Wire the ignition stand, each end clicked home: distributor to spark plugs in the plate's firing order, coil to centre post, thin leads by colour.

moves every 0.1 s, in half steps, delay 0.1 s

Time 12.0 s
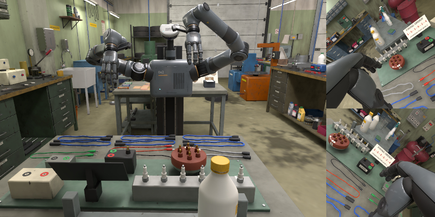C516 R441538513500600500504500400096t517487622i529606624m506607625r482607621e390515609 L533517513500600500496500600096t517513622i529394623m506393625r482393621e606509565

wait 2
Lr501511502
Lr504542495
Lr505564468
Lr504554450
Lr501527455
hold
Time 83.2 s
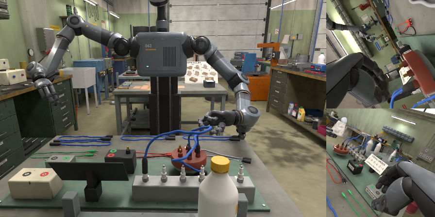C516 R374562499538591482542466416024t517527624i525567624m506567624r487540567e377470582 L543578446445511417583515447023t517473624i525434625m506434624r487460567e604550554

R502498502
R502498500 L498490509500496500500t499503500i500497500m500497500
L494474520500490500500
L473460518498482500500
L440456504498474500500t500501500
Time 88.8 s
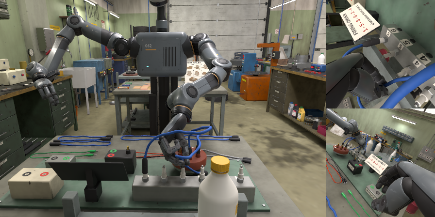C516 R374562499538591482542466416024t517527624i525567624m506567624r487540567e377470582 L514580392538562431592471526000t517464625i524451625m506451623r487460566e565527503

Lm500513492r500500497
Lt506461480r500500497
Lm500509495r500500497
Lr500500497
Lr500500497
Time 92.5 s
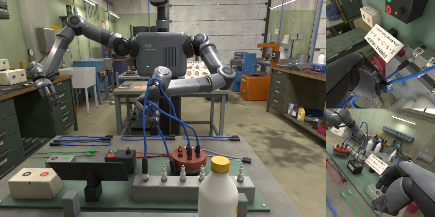C516 R374562499538591482542466416024t517527624i525567624m506567624r487540567e377470582 L493559418536539415592473527000t517460624i524450625m506455621r486457556e572538510

L492504510522492508500
L495502507515496505500
L498500502
hold
hold
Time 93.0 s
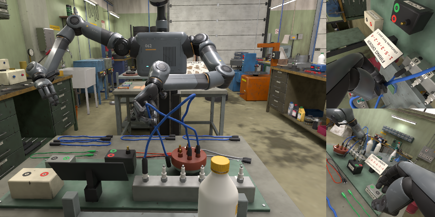C516 R374562499538591482542466416024t517527624i525567624m506567624r487540567e377470582 L491560420537552423593473527000t517460624i524450625m506455621r486457556e569536508

hold
hold
hold
hold
hold
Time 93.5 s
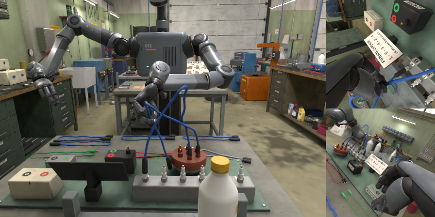C516 R374562499538591482542466416024t517527624i525567624m506567624r487540567e377470582 L491560420537552423593473527000t517460624i524450625m506455621r486457556e569536508

hold
hold
hold
hold
L502476502498492509500
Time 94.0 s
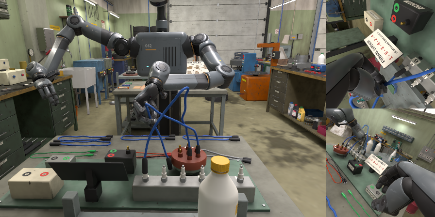C516 R374562499538591482542466416024t517527624i525567624m506567624r487540567e377470582 L491560420537552423593473527000t517460624i524450625m506455621r486457556e569536508

L504454501495484517500
L503446504494482522500
L503446504494484522500
L502446502494484522500
L502450502496484519500
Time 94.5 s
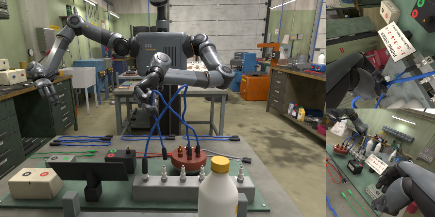C516 R374562499538591482542466416024t517527624i525567624m506567624r487540567e377470582 L492548420538555426591490540000t517460624i524450625m506455621r486457556e569536509

L500470502497490513500
L500488502499496504500
hold
hold
L500500500
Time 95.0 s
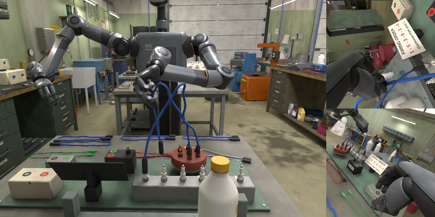C516 R374562499538591482542466416024t517527624i525567624m506567624r487540567e377470582 L493543421539557427589498546000t517460624i524450625m506455621r486457556e568537509

hold
hold
hold
hold
hold
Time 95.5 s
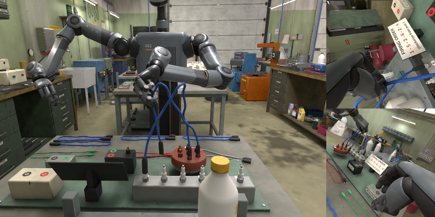C516 R374562499538591482542466416024t517527624i525567624m506567624r487540567e377470582 L493543421539557427589498546000t517460624i524450625m506455621r486457556e568537509

hold
hold
hold
hold
hold
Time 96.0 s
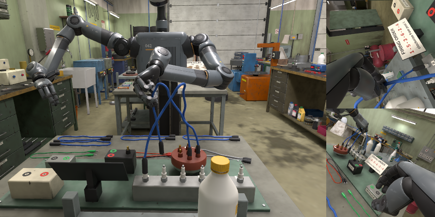C516 R374562499538591482542466416024t517527624i525567624m506567624r487540567e377470582 L493543421539557427589498546000t517460624i524450625m506455621r486457556e568537509

hold
R501500504 L499500504 B501500500
R500500508 L500500508 B504500500
R500500512 L500500512 B506500500
R501502516 L501500516 B508500500
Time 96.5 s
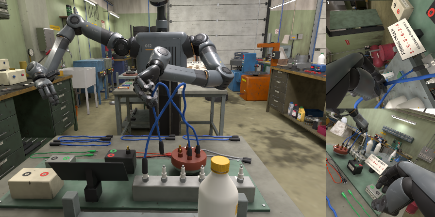C516 R374562499538591482542466416024t517527624i525567624m506567624r487540567e377469582 L492543421539557427589498546000t517460624i524450625m506455621r486457556e568537508

R502502520 L502500520 B510500500
R503500524 L501498524 B513500500
R504500528 L501500526 B514500500
R502500528 L502500528 B515500500
R502502530 L502500530 B515500500
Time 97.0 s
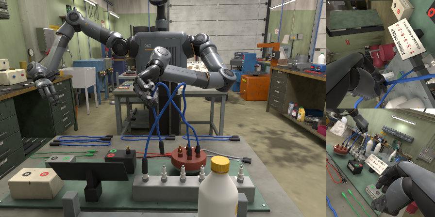C516 R374562499538591482542466416024t517527624i525567624m506567624r487540567e379465577 L492543421539557427589498546000t517460624i524450625m506455621r486457556e570539504

R503500532 L503500532 B515500500
R503500532 L503500532 B515500500
R502500530 L502498530 B515500500
R501500526 L501500526 B513500500
R501500522 L503502522 B512500500
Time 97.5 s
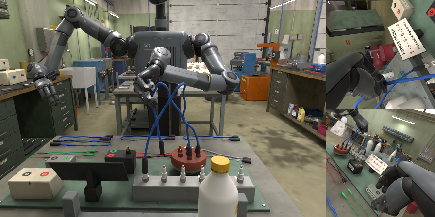C516 R374562499538591482542466416024t517527624i525567624m506567624r487540567e381461569 L492543421539557427589498546000t517460624i524450625m506455621r486457556e572541499

R502500520 L502498520 B510500500
R502500518 L501496516 B508500500
R500500512 L500498512 B505500500
R500500508 B503500500
R501500504
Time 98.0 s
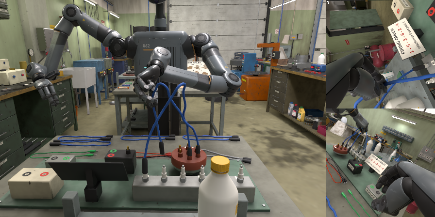C516 R374562499538591482542466416024t517527624i525567624m506567624r487540567e382459564 L493543420539557427589498546000t517460624i524450625m506455621r486457556e573543495

hold
hold
hold
hold
hold
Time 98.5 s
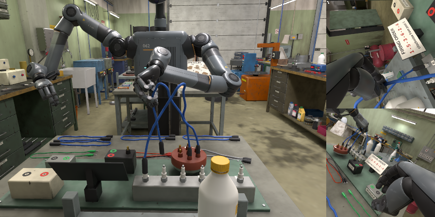C516 R374562499538591482542466416024t517527624i525567624m506567624r487540567e382459564 L493543420539557427589498546000t517460624i524450625m506455621r486457556e573543495

hold
R504488499497494505500t500499499i500501500m500501500
R509476496494488509500
R522476487489482515500
R533484481485476517500t500499500
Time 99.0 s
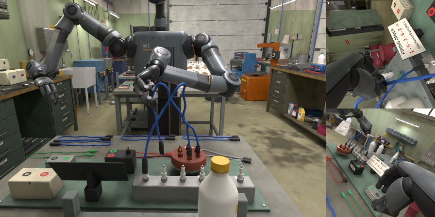C516 R375559498535592481548465420025t517526623i525568624m506568624r487540567e383457564 L492543420539557427589498546000t517460624i524450625m506455621r486457556e573543495

R544492476484474520500
R553498471481474518500
R568502463481474518500
R579506457479474519500
R586508453479476517500
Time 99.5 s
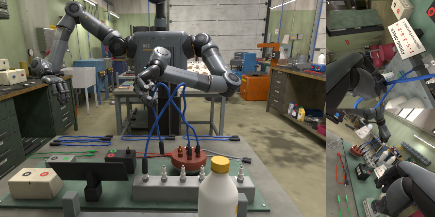C516 R390558489524593473572464440026t517525623i525568625m506568624r487540567e384456565 L492543420539557427589498546000t517460624i524450625m506455621r486457556e573543495

R592512450479476515500
R594514450479478515500
R594516452478480513500
R595518456476480513500
R595520458474480514500
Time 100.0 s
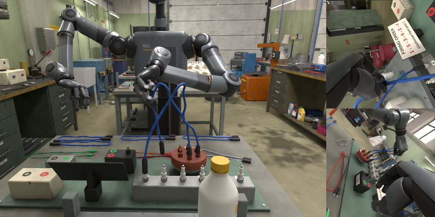C516 R414562475518589458587466465026t517525623i525568625m506568624r487540567e378464565 L493543420539557427589498546000t517460624i524450625m506455621r486457556e573543495

R596522460474480512500
R594524462474480512500
R595526464472482512500
R597528465471484510500
R598530469471484508500
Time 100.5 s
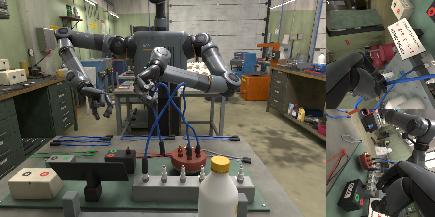C516 R441568464518578440595471490026t517525623i525568625m506568624r487540567e369488558 L492543420539557427589498546000t517460624i524450625m506455621r486457556e573543495

R596532472469484507500
R595536474469484507500
R593538475468484505500
R589538475466484503500
R583538477466486503500
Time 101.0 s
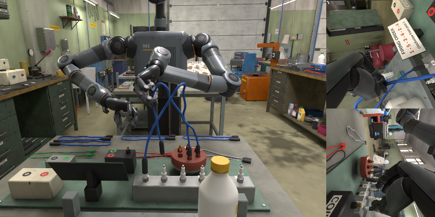C516 R467577455524559423596477513026t517525623i525568625m506568624r487540567e372523550 L492543420539557427589498546000t517460624i524450625m506455621r486457556e573543495

R574534474465486501500
R564530472467486499500
R553526471467486497500
R543524471468486494500
R531518471474490495500
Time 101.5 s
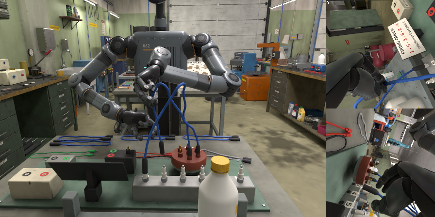C516 R486584447535531412593483532026t517525623i525568625m506568624r487540567e386546544 L493543420539557427589498546000t517460624i524450625m506455621r486457556e573543495

R519510474485494497500
R509504486494496499500
R503502495
hold
hold
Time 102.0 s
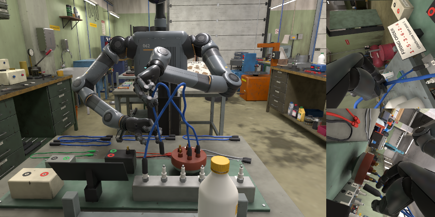C516 R490586443540522411591485538026t517525623i525568625m506568624r487540567e392551539 L493543420539557427589498546000t517460624i524450625m506455621r486457556e573543495

hold
hold
R527504494
R550508485
R544508476
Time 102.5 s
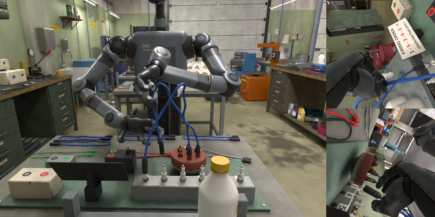C516 R494587442540522411591485538026t517525623i525568625m506568624r487540567e394552538 L492543420539557427589498546000t517460624i524450625m506455621r486457556e573543495

R525506472
R512504477
R503502487
R501502496
hold
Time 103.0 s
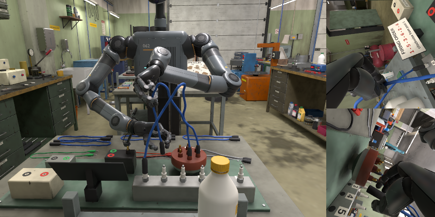C516 R499588437540522411591485537026t517525623i525568625m506568624r487540567e400554533 L492543420539557427589498546000t517460624i524450625m506455621r486457556e573543495

hold
hold
hold
hold
hold
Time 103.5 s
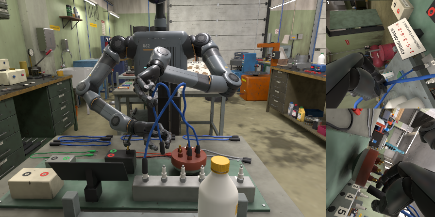C516 R499588437540522411591485538026t517525623i525568625m506568624r487540567e400554532 L493543420539557427589498546000t517460624i524450625m506455621r486457556e573543495

hold
hold
hold
hold
Rt500501500i500499500
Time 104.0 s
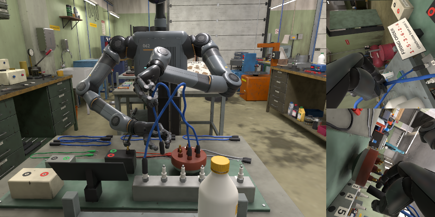C516 R499588437540522411591485538026t517525623i525568625m506568624r487540567e400554532 L493543420539557427589498546000t517460624i524450625m506455621r486457556e573543495

Rt500505500i500496500m500496500
hold
Ri500495500m500496500
Rt500504500i500495500m500496500
Ri500495500m500496500
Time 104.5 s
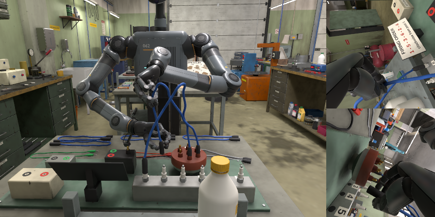C516 R499588437540522411591485538017t517530623i525563625m506564624r487540567e400554532 L493543420539557427589498546000t517460624i524450625m506455621r486457556e573543495

Rt500504500i500495500m500496500
Rt500502499i500499499m500499499
Rt502516495i499493497m500494497r500500498
Rt503529488i499487495m500488494r500500497
Rt504534484i499483493m500485492
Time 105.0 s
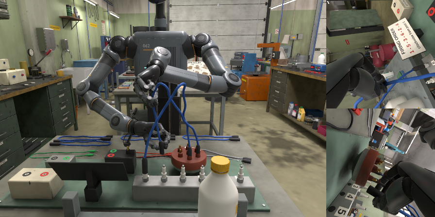C516 R499588437540522411591485538012t517532623i525561624m506561624r487540566e400554532 L493543420539557427589498546000t517460624i524450625m506455621r486457556e573543495

Rt504532485m500485493r500500497
Ri498481493m500484493r500500497
Rr500500497
Rt505531486r500500497
hold
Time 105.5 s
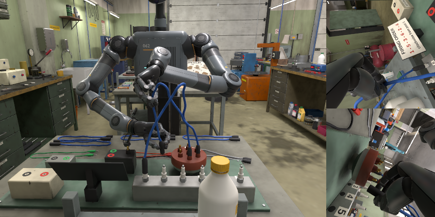C516 R499588437540522411591485538010t516534622i525561625m506561624r487540562e400554532 L493543420539557427589498546000t517460624i524450625m506455621r486457556e573543495

Rm500484492r500500497
hold
R500498500
R500490500r500501498
R500478500
R500460500498500498500
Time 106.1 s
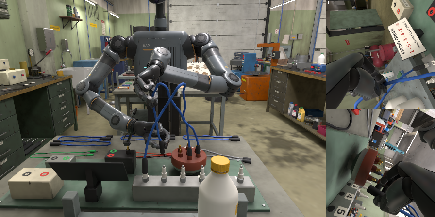C516 R499587437540522411592485537010t516534623i525561625m506561624r487541558e400554532 L493543420539557427589498546000t517460624i524450625m506455621r486457556e573543495

R500444500t505531486i498481492r500502499
R500454502
R500478500
hold
hold
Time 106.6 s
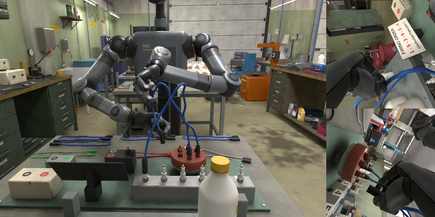C516 R499578437540521411591485538010t517534623i525561625m506560624r486543556e397551532 L493543420539557427589498546000t517460624i524450625m506455621r486457556e573543495

hold
Lt504472487i499512495m500502498r500500501
Lt501499498i501489502m500482503r500501505
Lt500525500i503470501m500467504r500503507
R500498500 Lt500532500i503466500m500463503r500501506
Lt500533500i502476498m500472500r500500506
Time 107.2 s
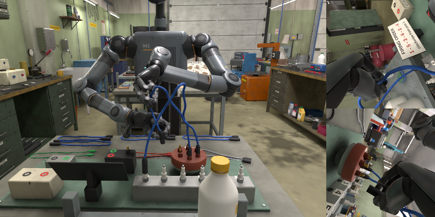C516 R499578437540521411591485538010t517534623i525561625m506560624r486543556e397552532 L493543420539557428589498546004t517461623i525441626m506441624r487459560e573543495

Lt500518499i501488498m500487499r500500504
Lt500506499m500496500
Lt500501500
Lt500499500
hold
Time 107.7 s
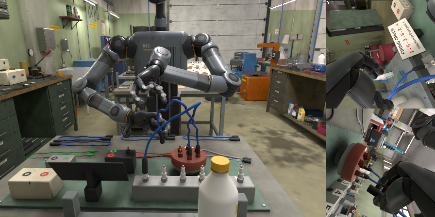C516 R499578437540521411591485538010t517534623i525561625m506561624r486543556e397551532 L492543420539557427589498546061t517493623i527415624m506414624r487460566e573543495

hold
hold
hold
hold
hold
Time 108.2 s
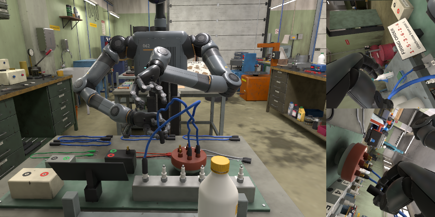C516 R499578437540521411591485538010t517534623i525561625m506561624r486543556e397551532 L493543420539557427589498546060t517492623i527415624m506415624r487460566e573543495

hold
L498498502
L495496503
L491496504
L491496504
L493494506
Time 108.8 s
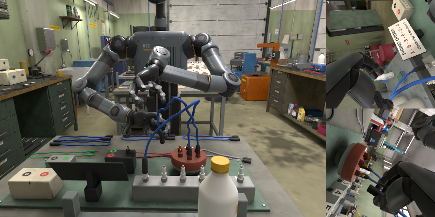C516 R499578437540521411591485538010t517534623i525561625m506561624r486543556e397551532 L491542421539557427589498546060t517492623i527415624m506415624r487460566e572543495

L493494506
L491494504
L491494504
L491494504
L491494506
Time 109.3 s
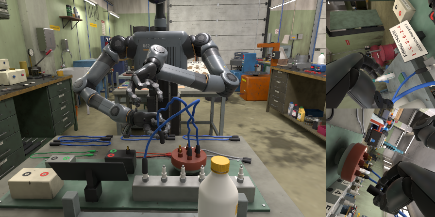C516 R499578437540521411591485538010t517534623i525561625m506561624r486543556e397551532 L489541422539557427589498546060t517492623i527415624m506415624r487460566e570542494

L485482524
L473462548
L477464546
L488484523
hold
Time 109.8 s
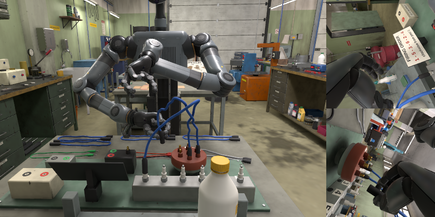C516 R499578437540521411591485538010t517534623i525561625m506561624r486543556e397551532 L484535430539557427589498546060t517492623i527415624m506415624r487460566e565542492

Rt504530486i498480491
hold
hold
hold
L517484513505500505500t500495500i500504500m500504500
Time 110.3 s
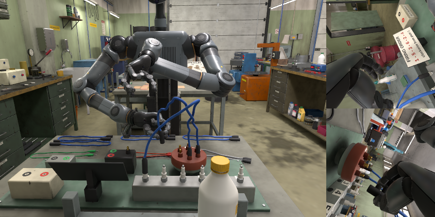C516 R499578437540521411591485538010t516534623i525561625m506560624r486543556e397551532 L484535430539557427589498546060t517492623i527415624m506415624r487460566e565542492

L541472522510500510500t500489500i499510500m500509500
L574474513515502515500t500487500i499512500m500512500
L598482500518502519500t500488500i499512500m500512500
L609488492516500519500t500490500i499507500m500511500
L608492488516500519500t500497500i500505500m500505500
